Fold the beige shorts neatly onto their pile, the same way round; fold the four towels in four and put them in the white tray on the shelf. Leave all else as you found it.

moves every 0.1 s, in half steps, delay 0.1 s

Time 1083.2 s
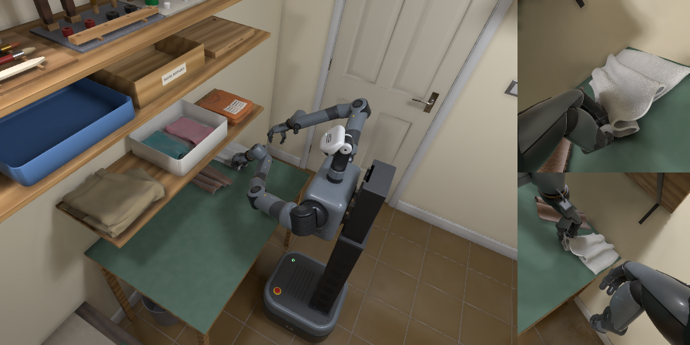C546 R549823632495600501402495520048t517515624i526579624m506579624r485579621e643731592 L494842591494600503591506458008t517467624i524442625m506443626r487448621e519788488

Lt500494500
Lt500493499
Lt500493499m500502499
Lt500496499i500503499r500498500
Lt502485495i499510497m500506498
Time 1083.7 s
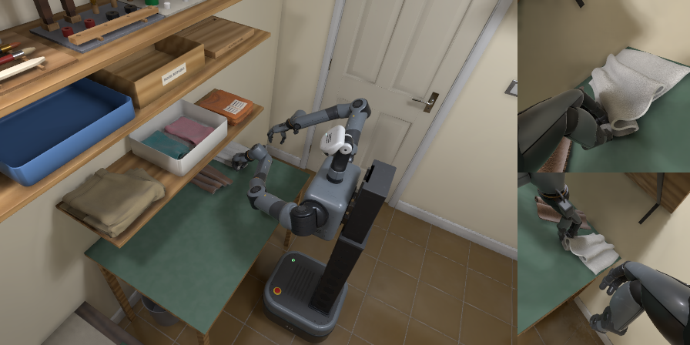C546 R549823632495600501402495520048t517515624i526579624m506579624r485579621e643731592 L494842591495600503591506458006t516464624i525441625m506442626r487452621e519788488

Lt504473489i499517494m500510496
Lt505466483i498522491m500512494
Lm500512494
Lr500501500
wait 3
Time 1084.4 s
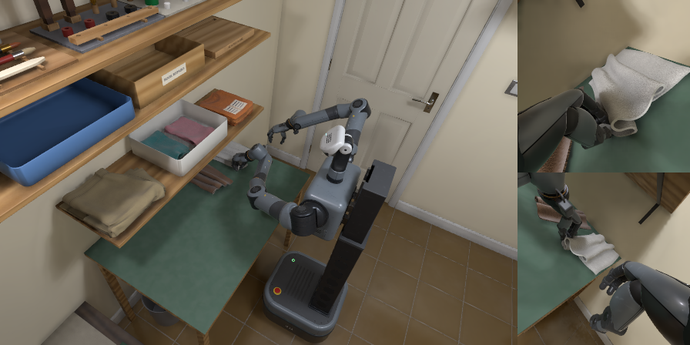C546 R549823632495600501402495520048t517515624i526579624m506579624r485579621e643731592 L494842591495600503591506458001t516460623i524442625m506443625r487451621e519788488

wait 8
L499484490e482490489
L501470477497502497500e461480479
L500466467e456484470
L500472462
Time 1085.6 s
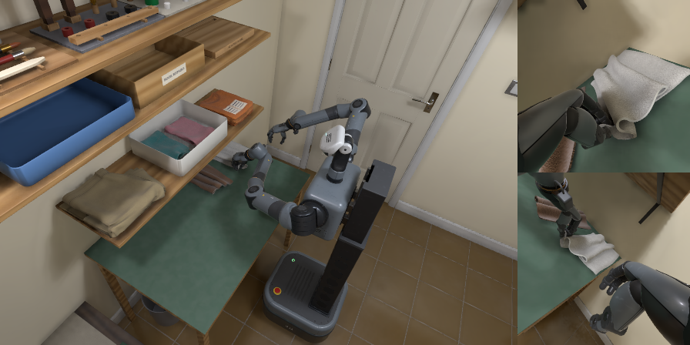C546 R549823632495600501402495520048t517515624i526579624m506579624r485579621e643731592 L494839589495600502590505458000t516460623i524443625m506443625r487451621e515786486

L500474459
L502480455
L502482452
L503486451
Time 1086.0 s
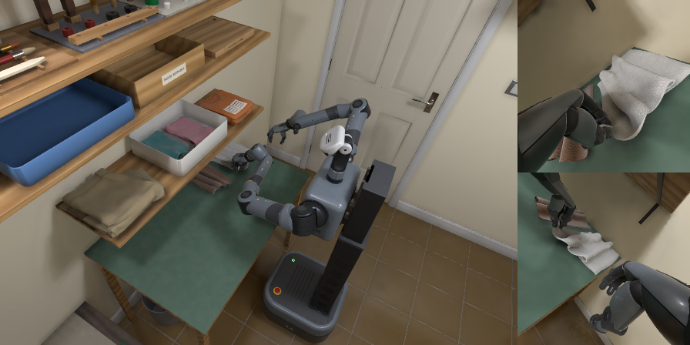C546 R549823632495600501402495520048t517515624i526579624m506579624r485579621e643731592 L494833581496600502590505457000t516460623i524443625m506443625r487451621e507786478

L503490451
L504492452
L504494452
L506496451e482504460
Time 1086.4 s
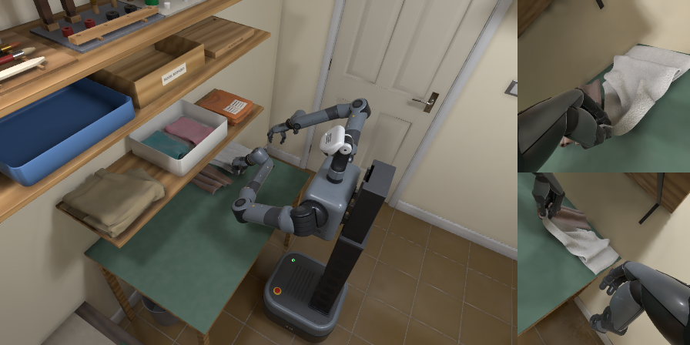C546 R549823632495600501402495520048t517515624i526579624m506579624r485579621e643731592 L495831570496600502590505457000t516460623i524443625m506443625r487451621e502789468

L506496451499498499500e483502461
L507498452
L507498452
L509498451
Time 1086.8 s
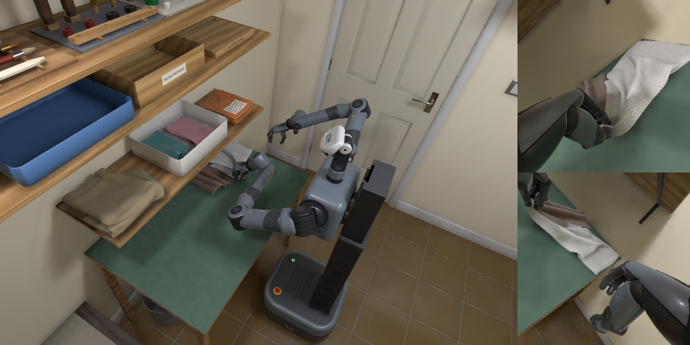C546 R549823632495600501402495520048t517515624i526579624m506579624r485579621e643731592 L496830560496600502591504458000t516460623i524443625m506443625r487451621e499790460

L510498449500498500500
L509498454
L505500470
hold
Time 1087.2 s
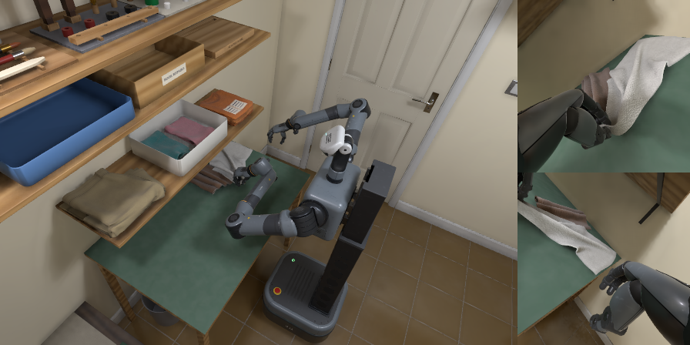C546 R549823632495600501402495520048t517515624i526579624m506579624r485579621e643731592 L498829549496600502591505459000t516460623i524443625m506443625r487451621e497792451

L500500500497500500500
hold
hold
hold
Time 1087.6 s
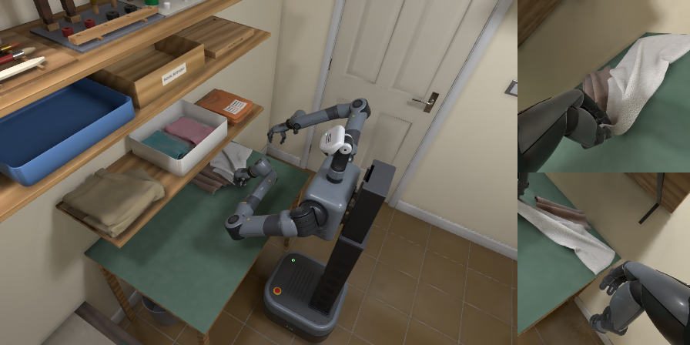C546 R549823632495600501402495520048t517515624i526579624m506579624r485579621e643731592 L499830548496600501591504459000t516460623i524443625m506443625r487451621e497792450

hold
R473504501500504500500
R448508503500506500500
R438510504500508503500
R438512504500508503500
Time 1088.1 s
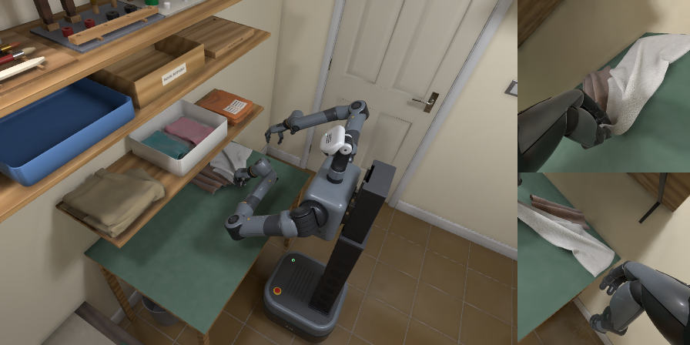C546 R543824632496600501403495522048t517515624i526579624m506579624r485579621e643738595 L499829548496600501591504459000t516460623i524443625m506443625r487451621e497792450

R438512501501508501500
R439514499503508503500
R439516497503508503500
R441518495501508501500
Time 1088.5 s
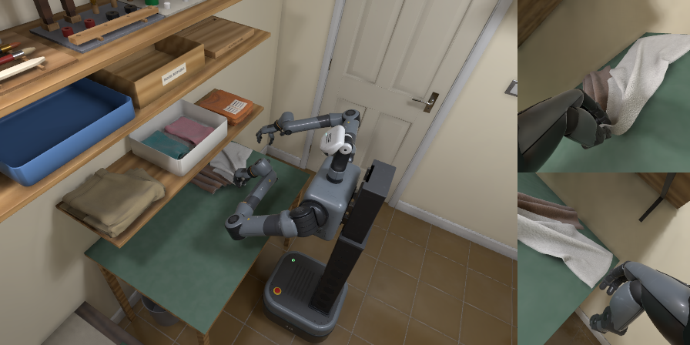C546 R530827632494600501404494528048t517515624i526579624m506579624r485579621e639755600 L499829548496600501591504459000t516460623i524443625m506443625r487451621e497792450

R438520495501508501500
R435522495500506500500
R439524494500506500500
R445528494500508500500
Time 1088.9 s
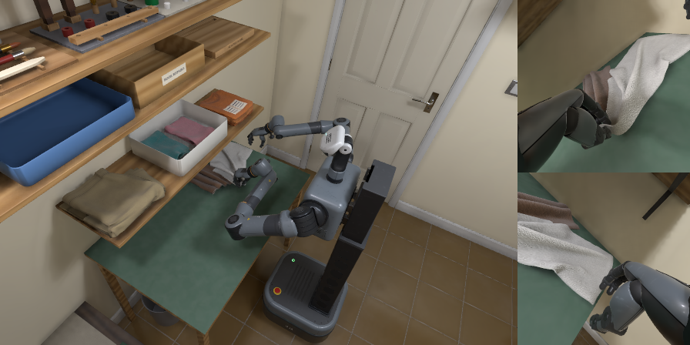C546 R517831631494600502406494533048t517515624i526579624m506579624r485579621e629770603 L499829548496600501591504459000t516460623i524443625m506443625r487451621e497792450

R462538497500506500500
R477546499
R490532498
hold
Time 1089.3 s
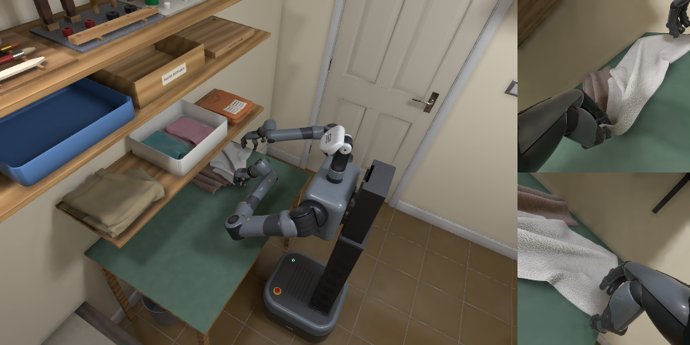C546 R508839630495600501407495536048t517515624i526579624m506579624r485579621e620779602 L499830548496600501591504459000t516460623i524443625m506443625r487451621e497792450

hold
R500498500
hold
hold
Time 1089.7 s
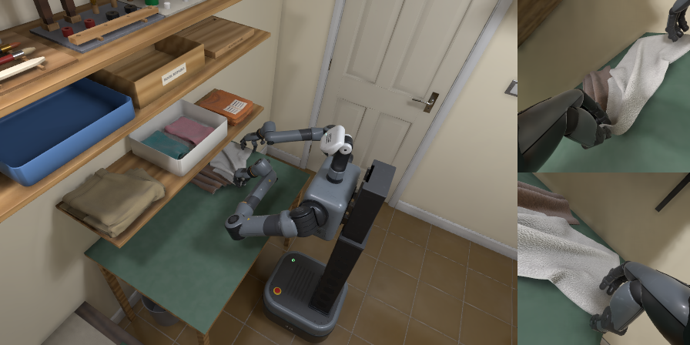C546 R507841630495600502407495536048t517515624i526579624m506579624r485579621e620780602 L499829548496600501591504459000t516460623i524443625m506443625r487451621e497792450

R500500500500502500500
R500502500
R500504500
R500506500
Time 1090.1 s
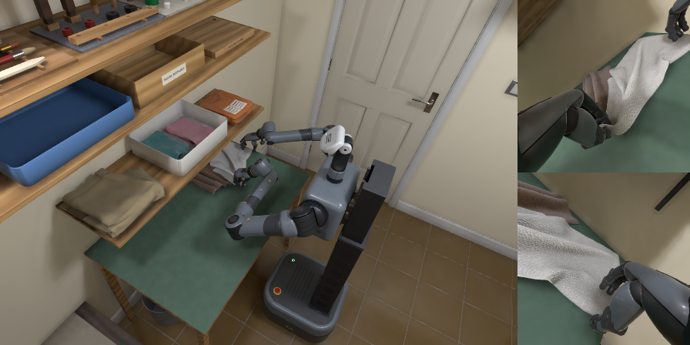C546 R507841630495600502407495537048t517515624i526579624m506579624r485579621e619781602 L499829548496600501591504459000t516460623i524443625m506443625r487451621e497792450

R500506500
R501506499
R501506499
R500504500
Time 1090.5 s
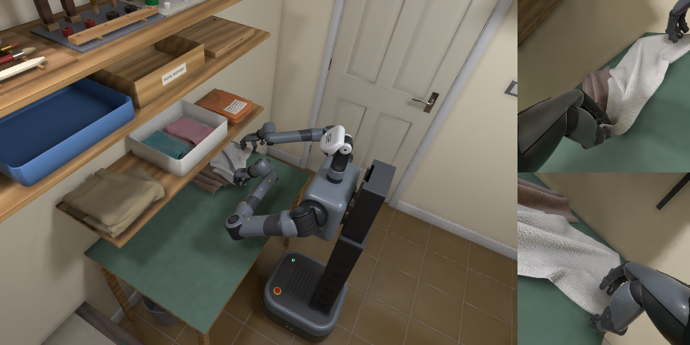C546 R507842630495600502407495537048t517515624i526579624m506579624r485579621e619781601 L499830548496600501591504459000t516460623i524443625m506443625r487451621e497792450

R500506500
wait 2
Rt500505500i500496500m500496500r500496500
Rt500506500i500495500r500495500
Rm500496500
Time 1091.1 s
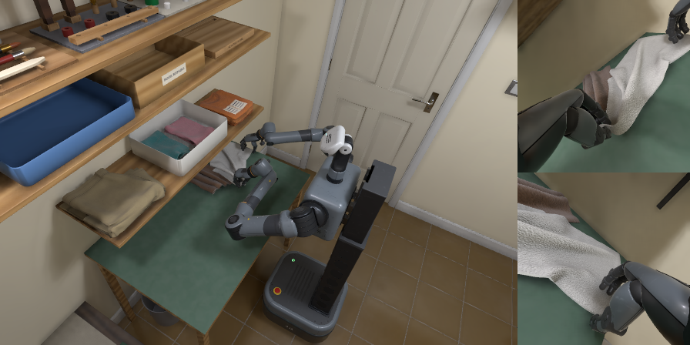C546 R507842630495600502407495537046t517515624i526577624m506578624r485577621e619781601 L499829548496600501591504459000t516460623i524443625m506443625r487451621e497792450

Ri500496500m500496500r500496500
Ri500496500m500496500r500496500
Ri500496500m500496500r500496500
Rt500501500i500495500m500496500r500496500
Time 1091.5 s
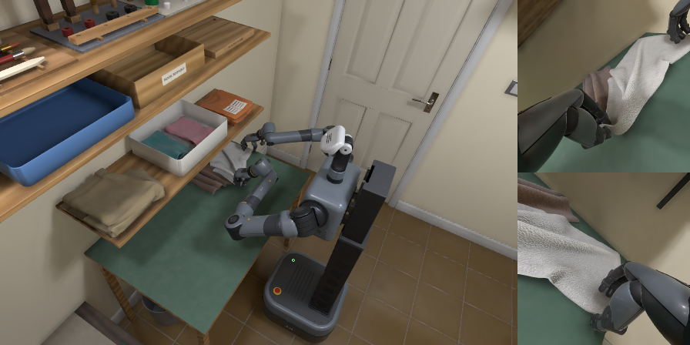C546 R507842630495600502407495537041t517515624i526573625m506573624r485572621e619781601 L499829548496600501591504459000t516460623i524443625m506443625r487451621e497792450

Ri500495500m500496500r500496500
Ri500495500m500496500r500496500
Ri500495500m500496500r500496500
Ri500495500m500496500r500496500
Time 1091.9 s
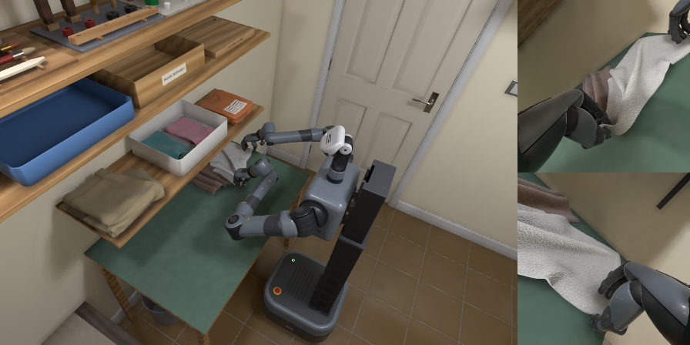C546 R507842630495600502407495537037t517515624i525568625m506569624r486567621e619781601 L499829548496600501591504459000t516460623i524443625m506443625r487451621e497792450

R500508500i499494500m500496500r500496500
Ri499494500m500496500r500496500
Ri499493500m500495501r500496500
Ri499492499m500495500r500496500
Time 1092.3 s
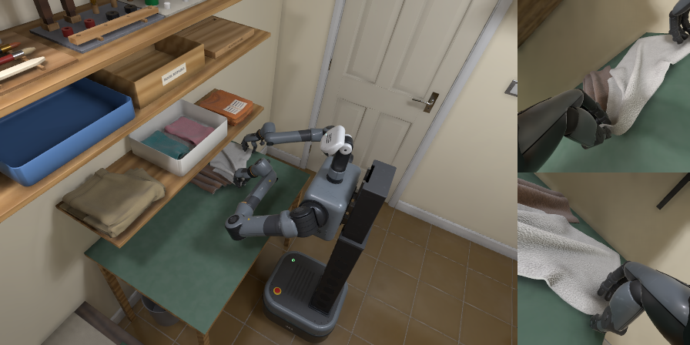C546 R507842630495600502407495537034t516514624i525564626m506564624r486563621e619782601 L499829548496600501591504459000t516460623i524443625m506443625r487451621e497792450

Ri499491499m500495500r500496500
Ri500496499m500494500r500496500
Rm500494500r500496500
Rm500494500r500496500
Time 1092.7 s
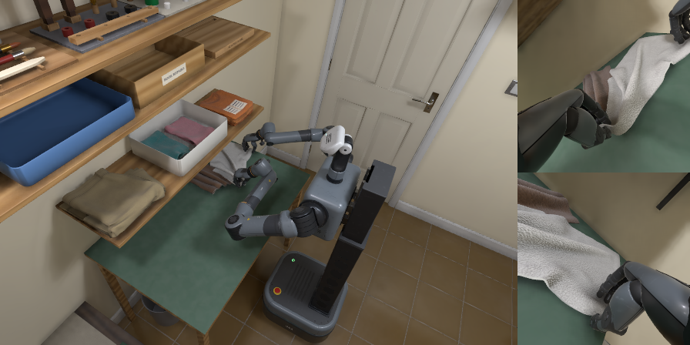C546 R507842630494600502407494537029t517515624i525561626m506559625r486558621e619782601 L499829548496600501591504459000t516460623i524443625m506443625r487451621e497792450

Rm500493499r500496500
Rt500508500i500495499m500497499r500495500
R504508499t501521496i499488496m500493496r500495500
Rt503532492i498481493m500490495
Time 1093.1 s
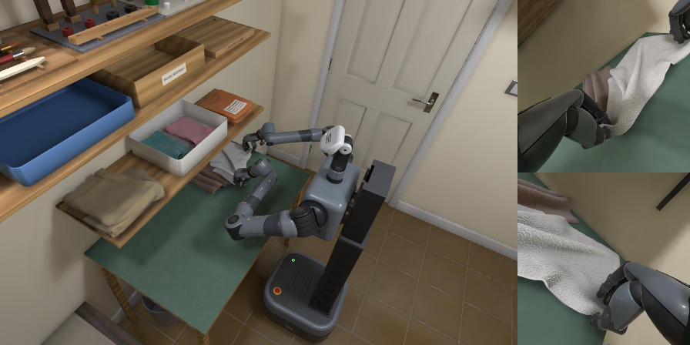C546 R506842631494600502407494537023t517519624i525559625m506557626r487553621e619782601 L498829548496600501591504459000t516460623i524443625m506443625r487451621e497792450

R504508499t504534488i498479491m500487494r500497500
Ri499483493m500489496r500497500
Rt503523491
R503508500t503524491i499482493m500489496
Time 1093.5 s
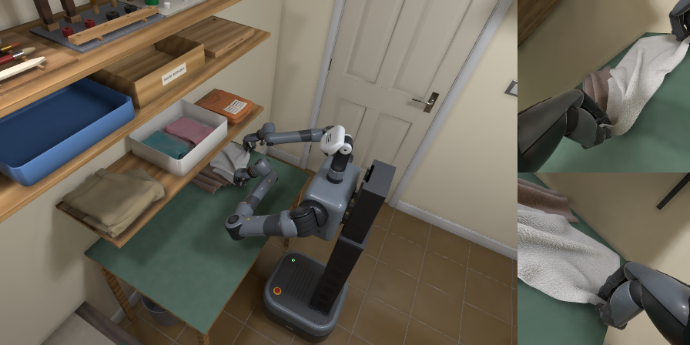C546 R507842630494600502407494537001t517534621i524552623m506551624r487549621e619782601 L499829548496600501591504459000t516460623i524443625m506443625r487451621e497792450

Rt503526490i498481492m500488495
Rt503527489i498480492m500487495
Rt503528488i498479491
Rt504529487i498479490
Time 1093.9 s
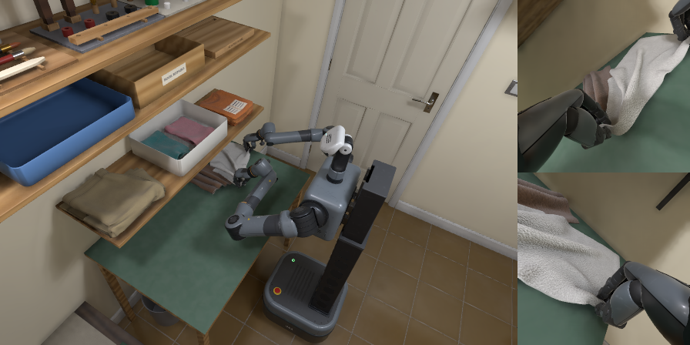C546 R507842630494600502407494537000t517533622i524550625m506549625r487548621e619782601 L499829548496600501591504459000t516460623i524443625m506443625r487451621e497792450

Rt504530487i498479490
Rt504532487
R504510499
hold
Rt504532486
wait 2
R516488493 L499500493501502501500
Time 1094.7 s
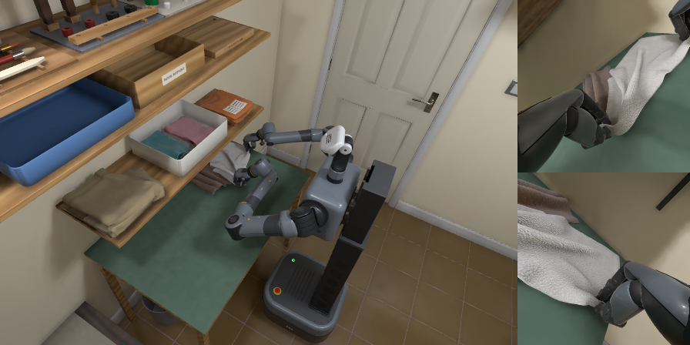C546 R507842630494600502407494537000t517533623i524549624m506549625r487548621e619782601 L499829548496600501591504459000t516460623i524443625m506443625r487451621e497792450

R529468487499502496500 L499498484501504501500
R537462481499504496500 L501494477
R540468476 L504492475501504499500
R546478476499504499500 L505492470500504497500e494494473
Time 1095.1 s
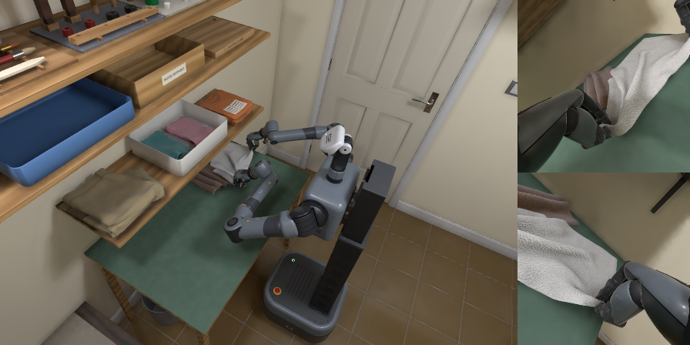C546 R513836627496600502408496539000t517533623i524549624m506549625r487548621e624777602 L499829544495600502590505457000t516460623i524443625m506443625r487451621e496792447

R549480476 L510492469e494492473
R552484473499504499500 L512492469497502497500
R555486471 L514492468
R553486469500502497500 L512490466499502499500
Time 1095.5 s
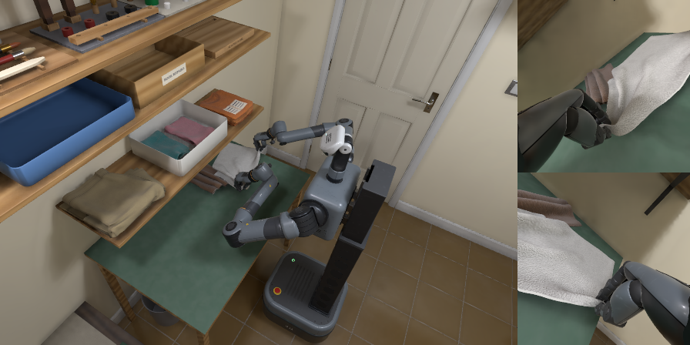C546 R524832622497600501409496541000t517533623i524549624m506549625r487548621e635769601 L501827538497600502589503455000t516460623i524443625m506443625r487451621e495791441

R549484468500504497500 L511490468497502497500
R545482466497504497500 L509490472497502497500
R545482466497504494500 L508488473497504494500
R545482466496504493500 L506488475497504494500
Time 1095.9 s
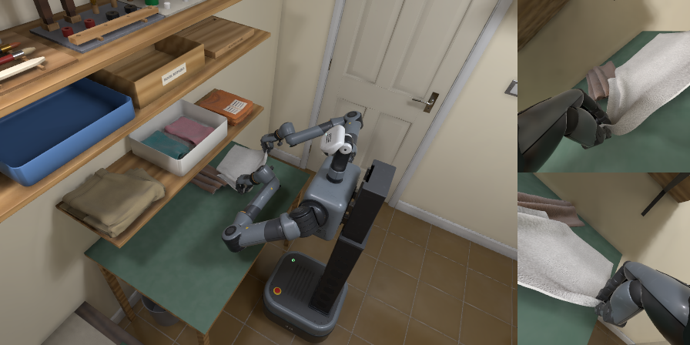C546 R534829615498600501410498544000t516533623i524549624m506549625r487548621e643755598 L503825532499600501589501454000t516460623i524443625m506443625r487451621e495791435

R545480466496504493500 L506490475496502496500
R544480465496504493500e482378460 L505488476496502496500
R544480465495504491500e482396454 L505488476497502494500
R541478465496504493500 L505488479497502494500
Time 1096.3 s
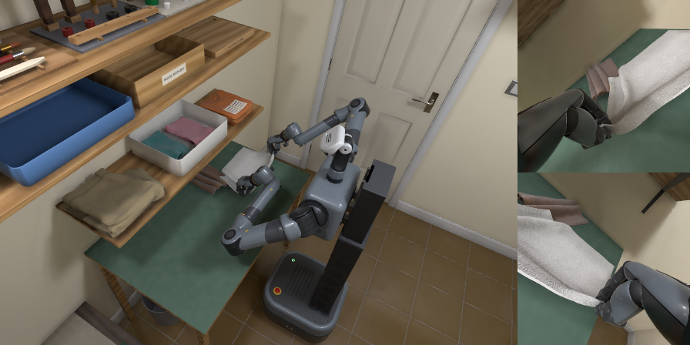C546 R544825608503600499412504547000t516533623i524549624m506549625r487548621e642731592 L505822526503600498588496452000t517460623i524443625m506443625r487451621e495791431

R539478466496504493500 L505488479496502496500
R525486480 L502492487497502497500
R510496493499502499500
hold
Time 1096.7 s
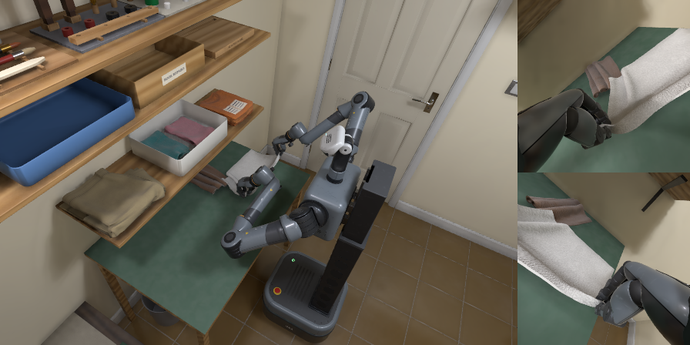C546 R551821602507600497413508549000t516533623i524549624m506549625r487548621e640716583 L505820522506600497587493451000t517460623i524443625m506443625r487451621e495790427

hold
hold
hold
L501500499
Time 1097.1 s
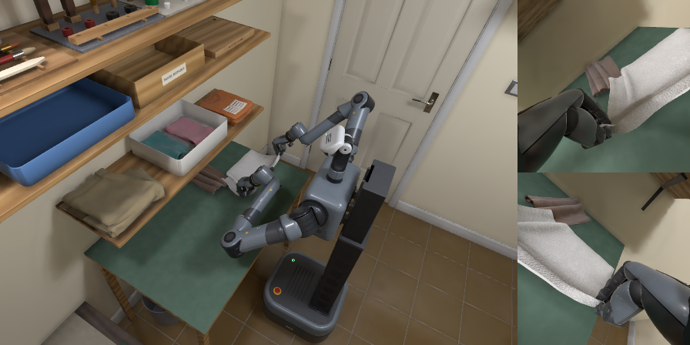C546 R551821602507600496413508549000t516533623i524549624m506549625r487548621e640716583 L505820523506600497587493451000t517460623i524443625m506443625r487451621e495790427

hold
R500498500 L500498500
R500492500e497490500 L500490500e499486499
R500480500e497478500 L500480500e499474499
R500468500e500468500 L501470499e499466499
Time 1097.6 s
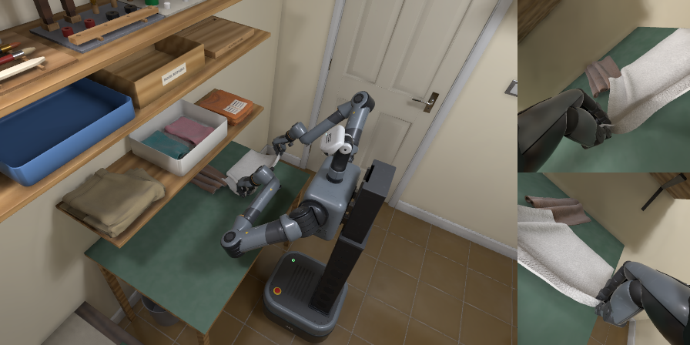C546 R551820602507600496413508549000t516533623i524549624m506549625r487548621e640715583 L505820523506600497587493451000t517460623i524443625m506443625r487451621e495789428

R500458500e500460497 L501460499e500462500
R501450499e497448491 L500448500e499456501
R501448499e497446491 L500446500e499454501
R500454500e500454497 L500454500e500456500
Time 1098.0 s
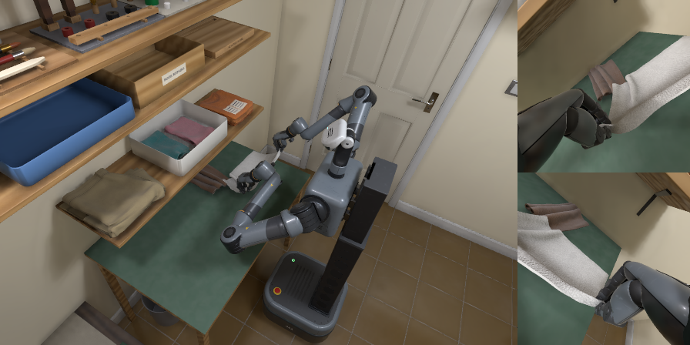C546 R551811602507600496413508549000t516533623i524549624m506549625r487548621e640706582 L506811523506600497587493451000t517460623i524443625m506443625r487451621e494781428

R500458500e500460500 L500460500e500458500
R500458500e500458500 L500460500e500460500
R500458500e500458500 L500456500e500458500
R500460500e500460503 L500458500e500458500
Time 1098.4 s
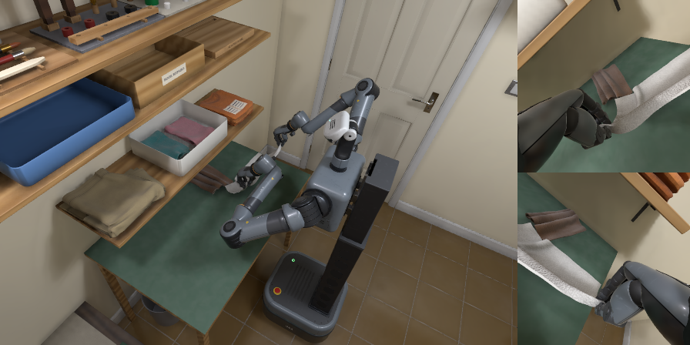C546 R551802602507600496413508549000t516533623i524549624m506549625r487548621e640697581 L506801523506600497587493451000t517460623i524443625m506443625r487451621e494771428

R501460499e500460503 L500460500e500458497
R500454500e499454499 L500456500e500456500
R500454500e499454499 L500454500e500456500
R500458500e500458500 L500456500e499456499
